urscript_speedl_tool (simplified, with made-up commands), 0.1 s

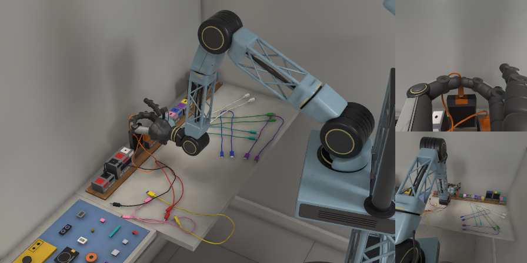R -267 1281 1748, -86 -3 51, 50 10 86, 0, tips 0 -11 159, 30 94 177, 0 7 162, -30 94 176. Base. Camera 2290, -1 61 79, 100 2 0

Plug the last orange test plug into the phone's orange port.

speedl(in_tool([-0.020, -0.001, 0.001, 0.00, 0.00, 0.00]), a=5)
rq_move(255)
set_thumb([0.000, 0.000, 0.000])
set_index([0.000, 0.000, 0.000])
set_middle([0.000, 0.000, 0.000])
set_ring([0.000, 0.000, 0.000])
set_base([0.000, 0.000, 0.00])
